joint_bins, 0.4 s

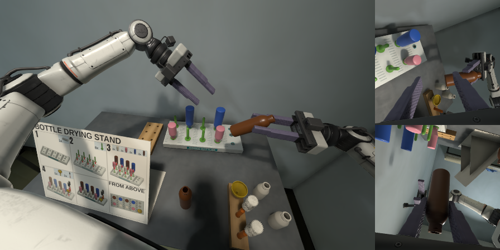R joints 54 39 -54 70 -27 75 -97, 512 -71 270, -12 99 3, -99 -12 -10, 43. L joints 83 47 -68 84 117 -72 38, 555 118 304, 13 -73 -67, 0 -67 74, 66. Torso joints 388. Base. Head 20 44. Camera 147 28 560, 67 25 -70, 34 -94 0

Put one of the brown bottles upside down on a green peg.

112 107 149 138 156 111 116 66 101 169 155 149 181 150 99 131 128 128 128 128 128 128
